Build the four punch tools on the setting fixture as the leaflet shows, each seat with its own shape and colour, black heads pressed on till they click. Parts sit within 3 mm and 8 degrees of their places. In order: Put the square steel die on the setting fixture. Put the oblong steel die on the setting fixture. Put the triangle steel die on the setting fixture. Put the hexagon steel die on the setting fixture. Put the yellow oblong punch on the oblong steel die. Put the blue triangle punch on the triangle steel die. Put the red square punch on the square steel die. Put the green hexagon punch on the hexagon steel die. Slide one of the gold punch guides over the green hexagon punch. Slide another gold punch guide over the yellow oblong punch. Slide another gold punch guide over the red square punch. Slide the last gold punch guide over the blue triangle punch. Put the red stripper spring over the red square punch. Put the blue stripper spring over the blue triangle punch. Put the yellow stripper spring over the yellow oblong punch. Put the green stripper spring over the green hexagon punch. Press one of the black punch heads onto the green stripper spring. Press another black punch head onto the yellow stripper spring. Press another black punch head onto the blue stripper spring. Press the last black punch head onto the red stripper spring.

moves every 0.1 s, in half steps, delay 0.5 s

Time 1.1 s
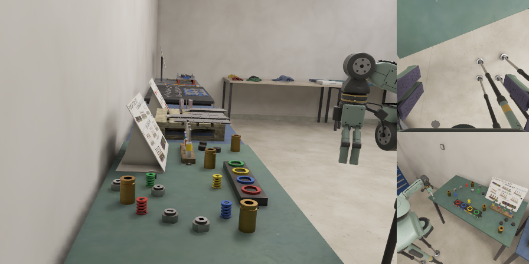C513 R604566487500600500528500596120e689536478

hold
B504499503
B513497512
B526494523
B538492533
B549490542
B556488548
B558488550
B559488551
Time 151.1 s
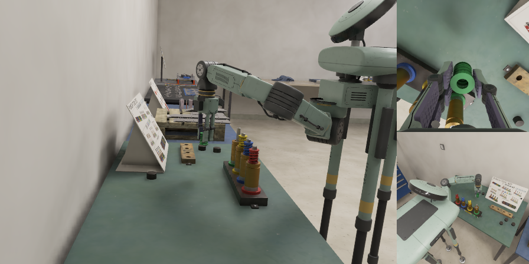C513 R512577586499600500437500577032e565533514

R554496535e486498514
R534508522e494498508
R516508512
R504502504500500500500
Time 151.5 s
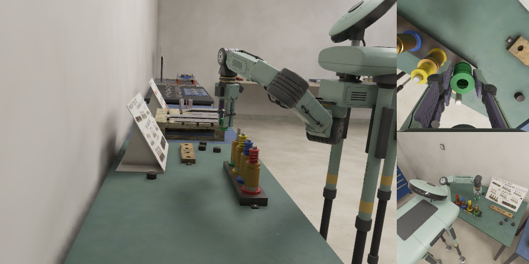C513 R532565598499600500437500577032e568523517

hold
hold
R500504500
R502510502
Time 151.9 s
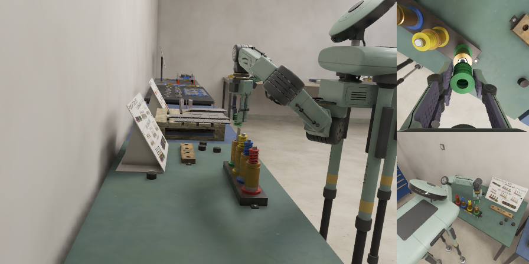C513 R544563606500600500437500577032e565523520

R502526502
R502542500
R500554500
R500556500
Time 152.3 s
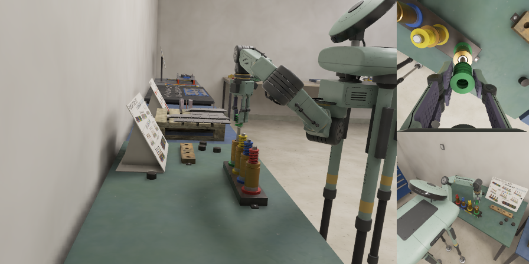C513 R545564606500600500437500577032e565523521

R500544500
R500528500
R500512500
hold
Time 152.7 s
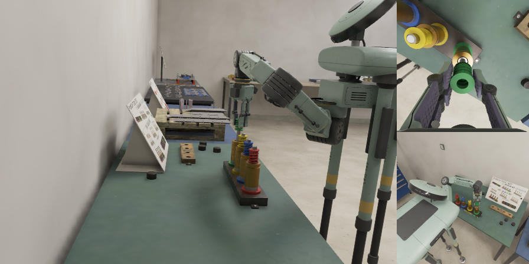C513 R545570606500600500437500577032e564525520

hold
R500502500500500500518
hold
hold
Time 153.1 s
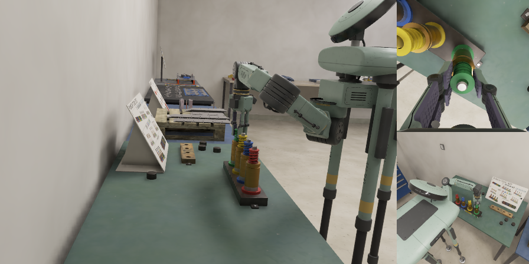C513 R545579606500600500437500577032e563529519

hold
hold
hold
R500484500
R500458500
